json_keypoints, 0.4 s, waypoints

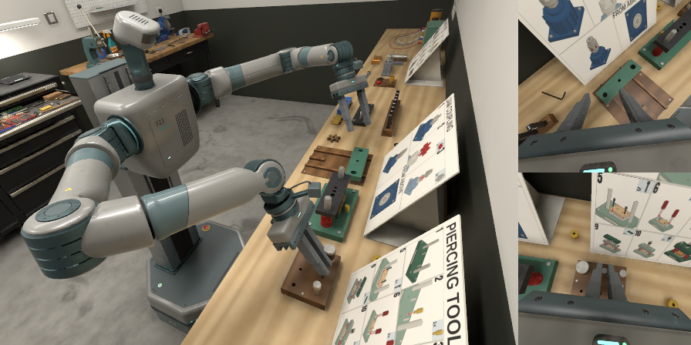R 728 -248 65, 52 -1 -86, -1 -100 0, 13. L 693 326 129, 40 -29 -87, -59 -81 0, 70. Base. Camera 815 -636 629, -41 70 -59, 89 44 -10
{"right": {"points": [666.0, -247.1, 167.5, 728.2, -231.7, 64.6, 727.8, -264.4, 64.7]}, "left": {"points": [644.8, 361.5, 233.4, 666.1, 290.2, 129.1, 719.4, 362.6, 129.1]}, "base": [0.0, 0.0, 0.000]}

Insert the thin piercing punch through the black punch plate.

{"right": {"points": [666.9, -247.4, 184.4, 728.2, -237.8, 81.2, 727.9, -258.3, 81.1]}, "left": {"points": [645.3, 361.5, 233.4, 666.5, 290.0, 129.1, 719.8, 362.5, 129.2]}, "base": [-0.1, 0.1, 0.000]}
